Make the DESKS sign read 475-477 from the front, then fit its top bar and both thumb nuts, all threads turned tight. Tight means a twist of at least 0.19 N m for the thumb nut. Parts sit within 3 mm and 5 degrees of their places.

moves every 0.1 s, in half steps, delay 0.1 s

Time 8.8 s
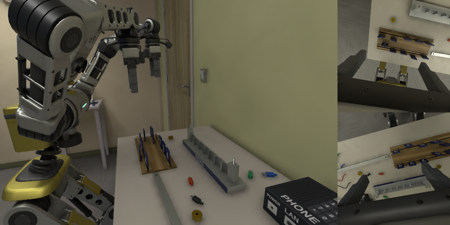C514 R468518398500600500476500597110e449480330 L483510462500600500524500403110e420472494

R500460500e500460500 L500460500e500458500
R500462500e500460500 L500462500e500460500
R500466500e501462498 L500466500e499460502
R500474500e502464497 L500474500e499462504
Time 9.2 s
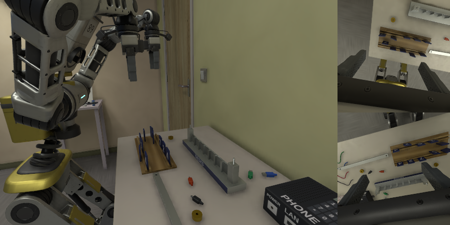C514 R468509398500600500476500597110e449471330 L483501462500600500524500403110e420463494

R500488500e502480497 L500486500e499478504
hold
hold
hold
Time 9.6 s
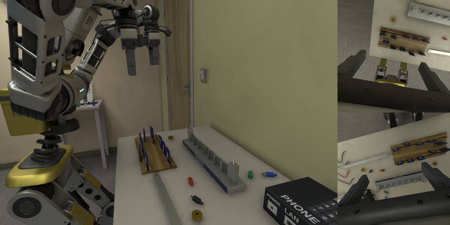C514 R468506398500600500476500597110e450466330 L483498462500600500524500403110e420458494

hold
R500508510500508500497 L512500504
R501524521500518500487 L528500509
R507548540500534500500 L546502515
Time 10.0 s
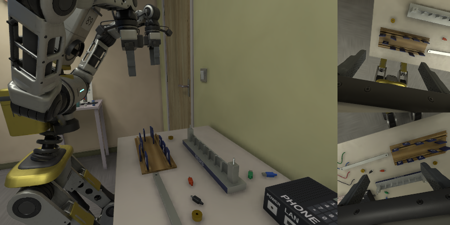C514 R468507399500600500480500598097e450466330 L485498462500600500524500403110e421459494

R508566559500548500488e512482547 L555500520
R507580573500558500500e515478566 L547500518
R508588579500566500487e518482579 L532500511
R508592582502568501500e519486590 L514500505
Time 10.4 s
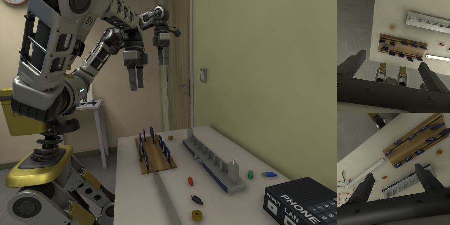C514 R470522412500600499517501599073e453463340 L495498466500600500524500403110e429463490

R510592583503568500488e516492598 L504500501
R510592583501568498500e516500605
R510592583500568500488e515508609
R510592583502570501500e511516611
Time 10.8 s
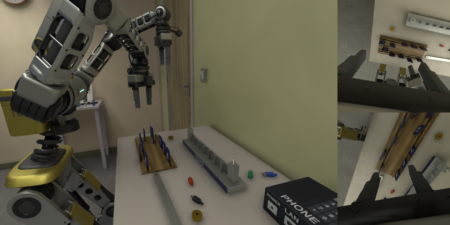C514 R472542429500600499563501578048e457461361 L496498466500600500524500403110e431464489

R510592583503570500488
R510590583501568498500
R509588580501566498492e517556596
R508578572501558498500e526564572
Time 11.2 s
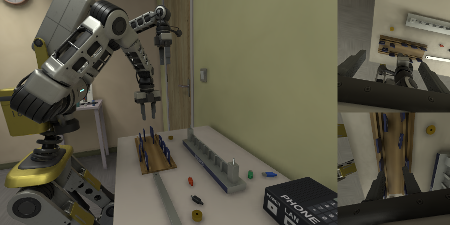C514 R474562447500600499593501537028e459467385 L496498466500600500524500403110e431464489

R506564558501546498500e526562552
R505544539501532498500e517546533
R503528522503518500500e509528517
R502512511503508500500e505512506 L500500500
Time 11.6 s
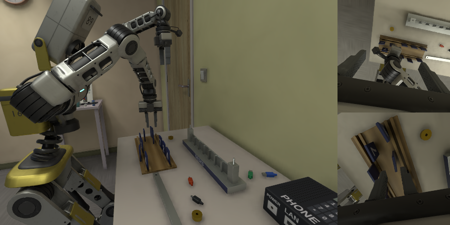C514 R476574457500600499600500508028e464479398 L496498466500600500524500403110e431464489

R500504503500502500497
hold
R500500500
hold
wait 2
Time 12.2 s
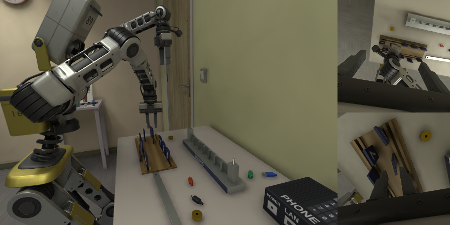C514 R476575458500600500600500506025e464481399 L496498466500600500524500403110e431464489

R501512498e510512497
R503526500e519526495
R503534500e522534497
R502534501e521534499
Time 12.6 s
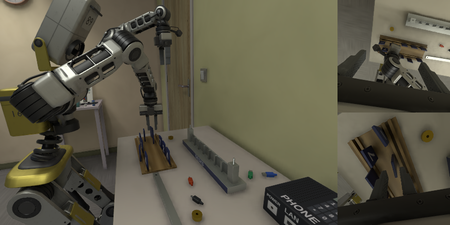C514 R476579458500600500600500506025e466484398 L496498466500600500524500403110e431464489

R500528500e517526498
R500518500e511518496
hold
R500502500
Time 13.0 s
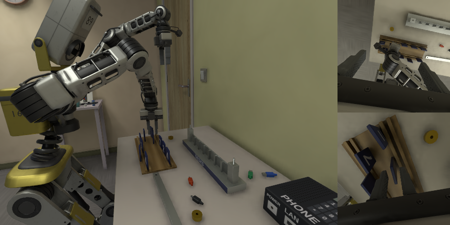C514 R476584458500600500600500506025e470490398 L496498466500600500524500403110e431464489

hold
R500500500500500500475
hold
hold
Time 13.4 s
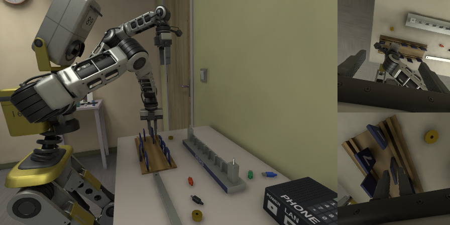C514 R476584458500600500600500506005e470490398 L496498466500600500524500403110e431464489

hold
hold
hold
R500482500e506498489 L494500521
R501460498e510494477 L489500547
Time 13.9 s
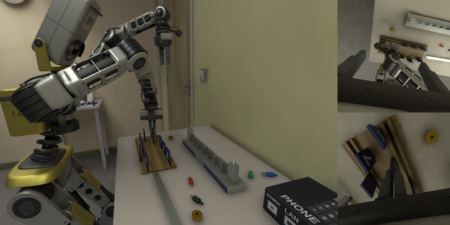C514 R476584458500600500600500506005e470490398 L496498466500600500524500403110e431464489

R507428498 L481500578
R517406491500498500500 L476500595
R545412471500494500500 L478498581
R573434450500492500500 L486500552
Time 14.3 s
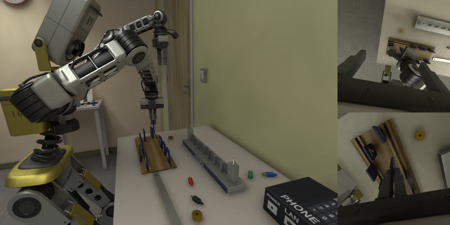C514 R478570457500600500600500506005e471485392 L492498481500600500524500403110e426464499

R594464436500490500500 L496500522
R602488432500488500500
R606502430500488500500
R606502430500488500500
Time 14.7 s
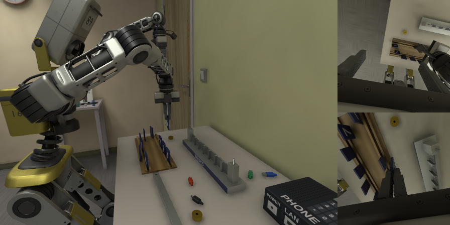C514 R499561443500600500599500515005e475485379 L491498488500600500524500403110e423465503

R606502430498488499500e516524469
R605502431498488499500
R596500437501490498500
R581502446501492498500
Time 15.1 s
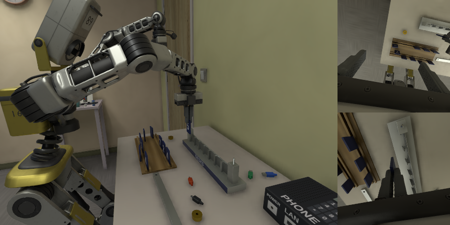C514 R522561428500600500597500523005e479491371 L491498488500600500524500403110e423465503

R555504464498494499500
R529508482498496499500
R512506494
R505504496
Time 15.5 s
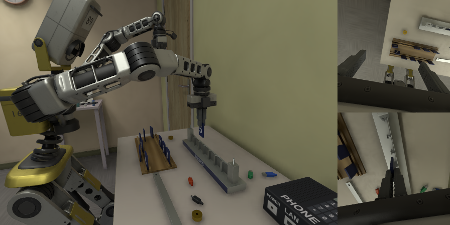C514 R532562421500600500596500527005e481497370 L491498488500600500524500403110e423465503

hold
hold
hold
R499516502
R500534503
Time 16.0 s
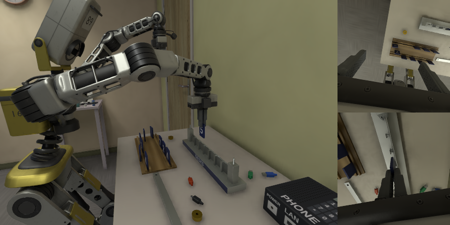C514 R532562421500600500596500527005e481497370 L491498488500600500524500403110e424465503

R502544501
R502546501
R500550500
R500552500
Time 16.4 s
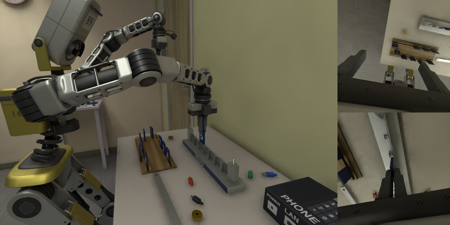C514 R532571421500600500596500527005e482501371 L491498488500600500524500403110e424465503

R500540500
R500526500
R500512500
hold
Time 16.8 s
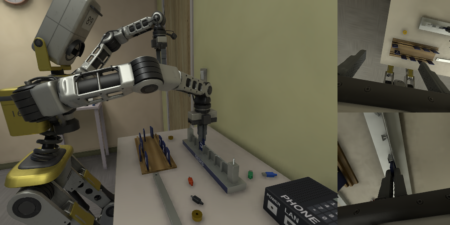C514 R532580421500600500596500527005e483506371 L491498488500600500524500403110e424465503

hold
R500502500500500500517
hold
hold
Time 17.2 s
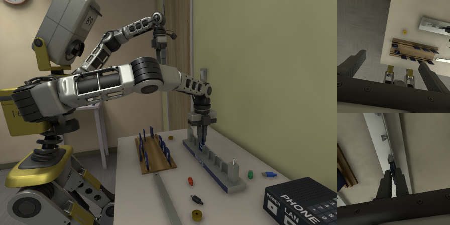C514 R532580421500600500596500527022e483506371 L491498488500600500524500403110e424465503

hold
R500496500
R500482500
R497464500
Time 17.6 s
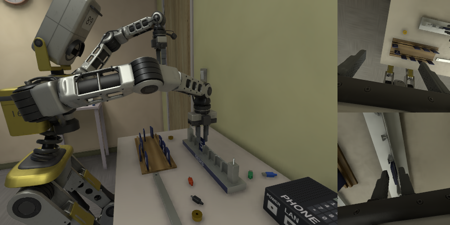C514 R532580421500600500596500527022e483506371 L491498488500600500524500403110e424465503

R485440506e491458496
R465424516500498500500
R431446531
R401480541500498500503
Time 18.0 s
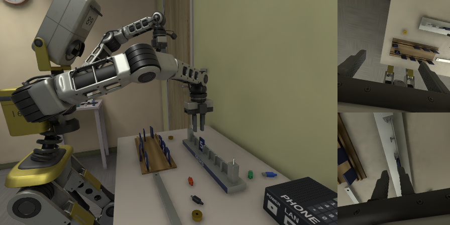C514 R527567424501600500596499528022e482498370 L491498488500600500524500403110e424465503

R388496548
R385498548499498502500
R385500548e481464521
R392504546502498501500e481468528
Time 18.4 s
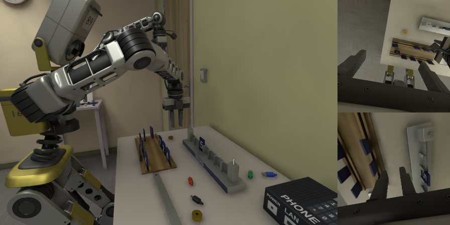C514 R506566432501600500596499529025e478489369 L491498488500600500524500403110e424465503

R415524536502498501500
R441544525
R470546513
R492534504
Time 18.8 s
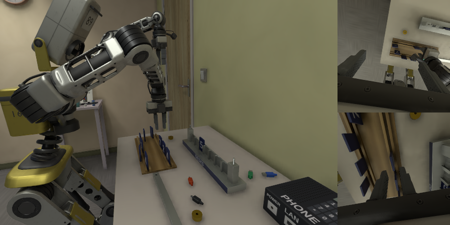C514 R487572441500600500595500530025e476486375 L491498488500600500524500403110e424465503

R500518500
hold
hold
hold
R500512500
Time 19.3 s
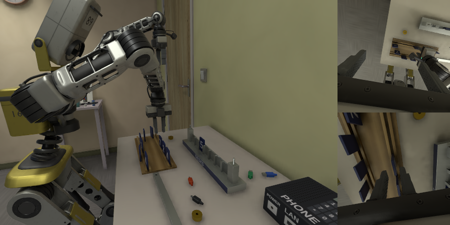C514 R486575441500600500595500530025e477488377 L491498488500600500524500403110e424465503

R502526501
R502536501500502500500
R502536501
R500526500
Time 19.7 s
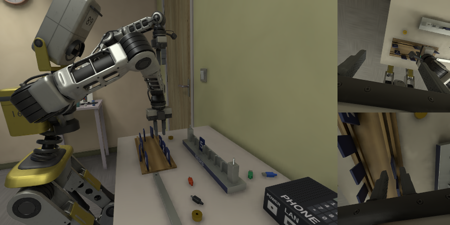C514 R486580441500600500596500529025e478490378 L491498488500600500524500403110e424465503

R500516500
hold
hold
R500500500500500500475
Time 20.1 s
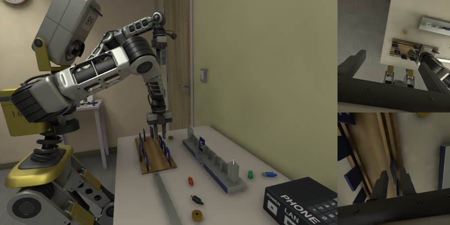C514 R486584441500600500596500529025e478492379 L491498488500600500524500403110e424465503

hold
hold
hold
hold
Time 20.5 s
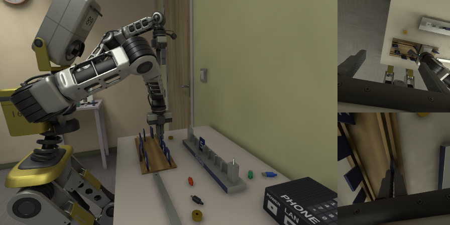C514 R486584441500600500596500529005e478492379 L491498488500600500524500403110e424465503

hold
R500482500
R501458498
R510422497
R524400495e484456478
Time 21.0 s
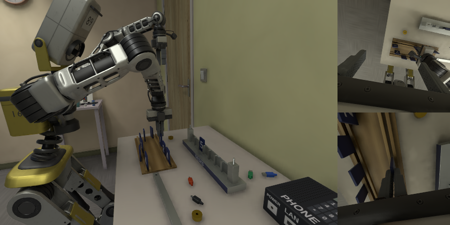C514 R487578441500600500596500529005e478490378 L491498488500600500524500403110e424465503

R560412488
R596440480
R619472475499502502500 L502502501
R626492473
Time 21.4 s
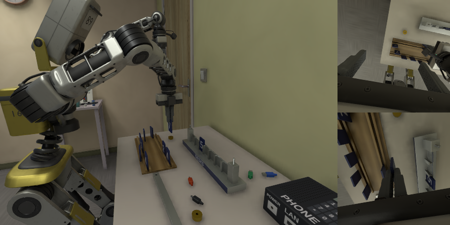C514 R502561438500600501596500529005e476486373 L491498488500600500524500403110e423465503

R619502475498502499500
R605504477500502497500
R572508484
R539510492
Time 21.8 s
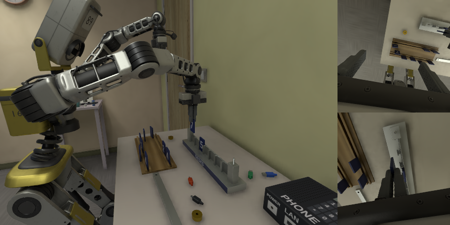C514 R526561432499600500596501527005e480495376 L491498488500600500524500403110e423465503

R517508498
R507504500
hold
hold
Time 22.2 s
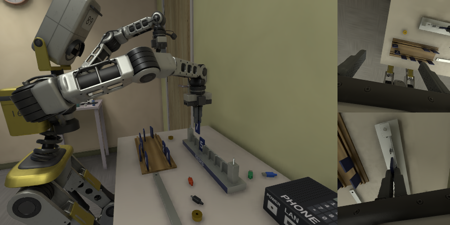C514 R529562432500600500596500528005e481499379 L491498488500600500524500403110e423465503

R500500500
hold
R500502500
R500518500
R500536500
R500544500
R500546500
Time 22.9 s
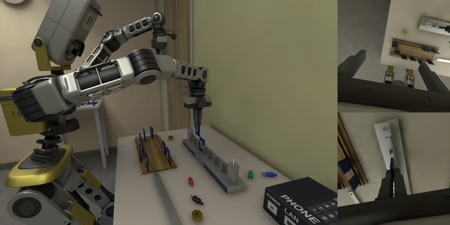C514 R529566432500600500596500528005e481501379 L491498488500600500524500403110e423465503

R500550500
R501554498
R500542500e501514508
R500526500
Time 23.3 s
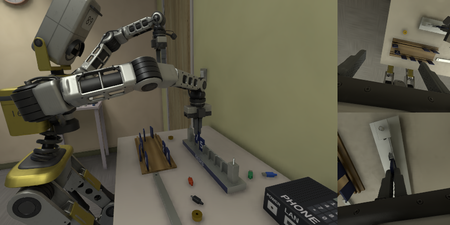C514 R529575432500600500596500528005e482506379 L490498488500600500524500403110e423465503

R501510498
hold
hold
hold
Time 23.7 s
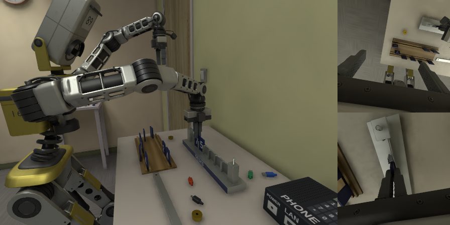C514 R529580432500600500596500528005e482507380 L490498488500600500524500403110e423465503

hold
hold
R501504498500500500517
hold
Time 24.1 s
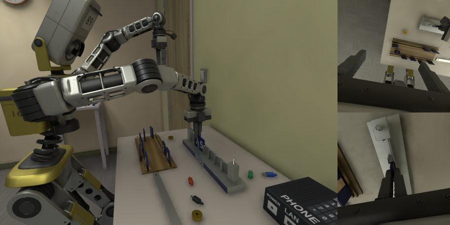C514 R529580432500600500596500528005e482507380 L490498488500600500524500403110e423465503

R500502500
hold
R500494500
R500480500
